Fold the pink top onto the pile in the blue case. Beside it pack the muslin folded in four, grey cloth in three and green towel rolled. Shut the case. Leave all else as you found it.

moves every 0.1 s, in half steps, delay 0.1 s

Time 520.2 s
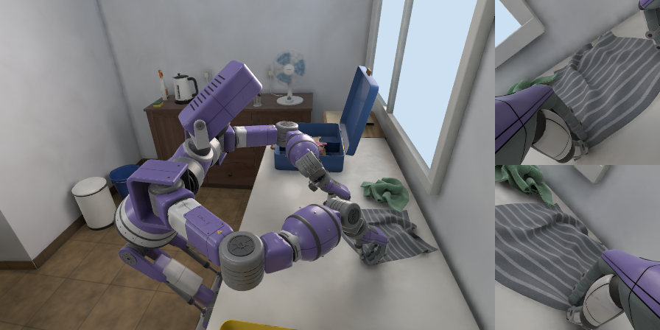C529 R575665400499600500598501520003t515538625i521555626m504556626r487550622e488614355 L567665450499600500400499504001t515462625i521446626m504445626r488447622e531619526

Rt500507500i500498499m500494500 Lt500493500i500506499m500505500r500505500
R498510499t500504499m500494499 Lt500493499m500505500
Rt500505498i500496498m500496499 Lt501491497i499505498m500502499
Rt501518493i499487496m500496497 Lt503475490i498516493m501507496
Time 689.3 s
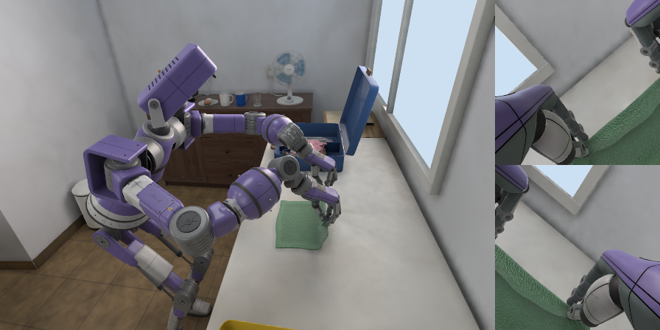C529 R551644417513599497599486493000t515538625i522552626m502551625r487547622e459613378 L560644458513599497407513535000t515464625i521450626m503450624r487453622e498610536

R547540490499500489500e513516519 L547540490497500489500
R543530490497500489500e508510515 L541530490497500489500
R532522491499500491500 L531522493499500491500
R516512497500500494500 L518510495
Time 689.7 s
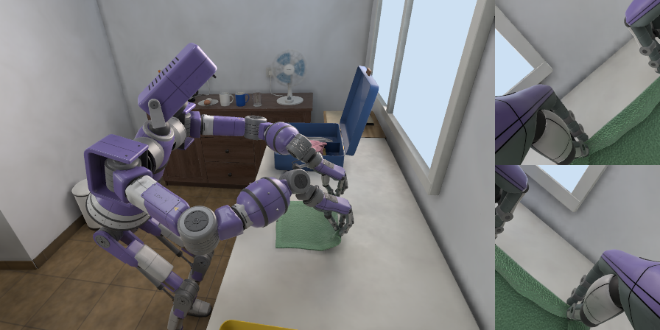C529 R560651415519598495598480493000t515538625i522552626m502551625r487547622e461615381 L569651456520598496408520534000t516464625i521449626m503450625r487453622e499612532

L506504500499500497500
R500498500
hold
hold
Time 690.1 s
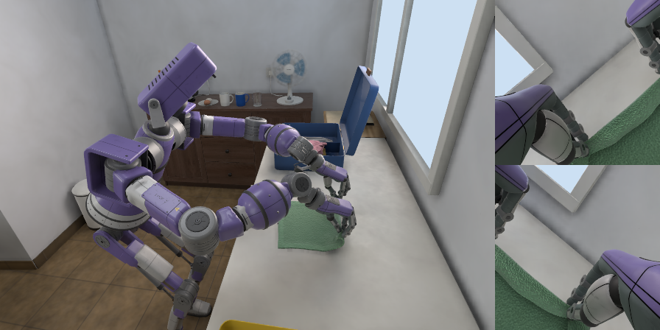C529 R561651415521598496597479493000t515538625i522552626m502551625r487547622e461616381 L570651456521598495409521534000t516464625i521449626m503450625r487453622e498613532

hold
R497500501499500497500 L496500501499500496500
R493502502498500493500 L493502502498500493500
R489504501497500489500 L491504503497500489500
R489504503498500487500 L489506503498500487500
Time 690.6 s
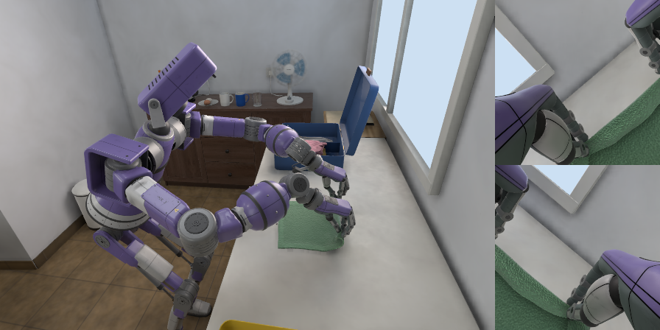C529 R560652415524597495597476494000t515539625i522552626m502551625r487547622e460617381 L569652456524597494409525534000t516464625i521449626m503450625r487453622e498614533

R487506502498502487500 L487506502498500487500
R487506502498500487500 L488506505498500487500
R489506503495500488500 L488506505498500487500
R489506503496500486500 L489506503498500487500
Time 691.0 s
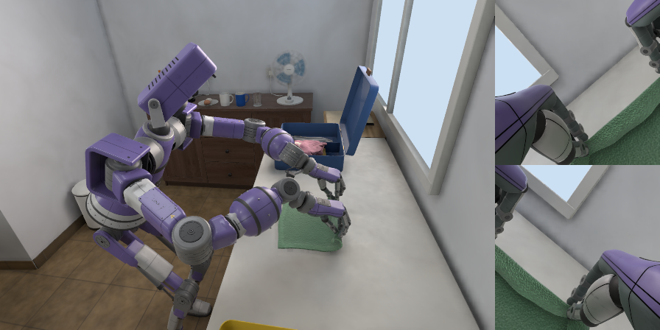C529 R558653416535594492593465494000t515539625i522553626m502551625r487547622e456621377 L566653457535593492413535534000t516464625i521449626m503450625r487453622e496618538

R489508503498500487500 L489506503497500489500
R487506500498500487500 L487506502498500487500
R487506502497500489500 L487506502498500487500
R486508504496500486500 L486508504498500487500
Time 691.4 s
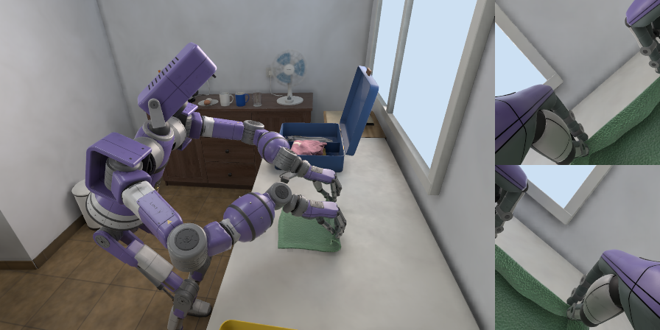C529 R555654416543590491590456495000t515539625i522553626m502551625r487547622e452625376 L564654457544590491416544533000t516463624i521449626m503450625r487453622e494621541

R487508502496500486500 L488508505496500486500
R487508502498500487500e484514491 L486510504496500486500
R487508502498500487500 L487508502498500487500e493514510
R489510503498500487500 L489508503498498487500e493510508
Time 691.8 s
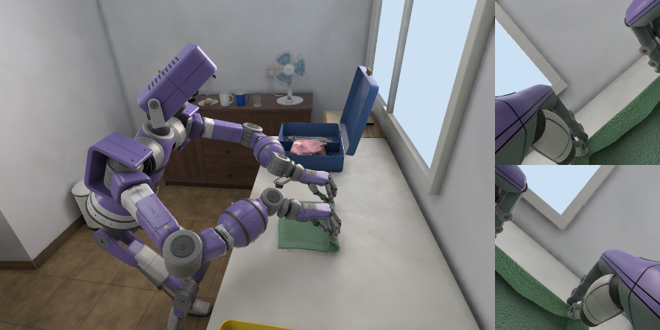C529 R553655417552585489585448496000t515539625i522553626m502551625r487547622e449629374 L562655458552585489421553532000t516463624i521449626m503450625r487453622e492625543

R491510501498500487500 L491508503498500487500
R493510502498500487500 L491512501497500489500
R494512500496500486500 L496512501496500486500m502510495
R496512501496502486500 L498512499496500486500
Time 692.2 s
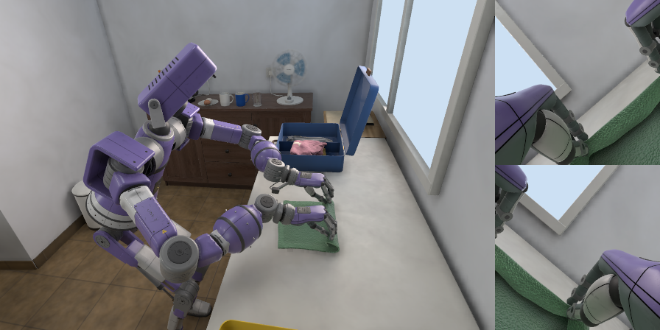C529 R551657417560579487580439497000t515539625i522553626m502551625r487547622e446633374 L560657458560579487426561530000t516463624i521448626m503450625r487453622e491629545

R498512499498500487500 L497512501498500487500
R500514500498500487500 L497514501498500487500
R498516499496500486500 L498516499496500486500t504463481
R499516502496500486500 L500516500498500487500
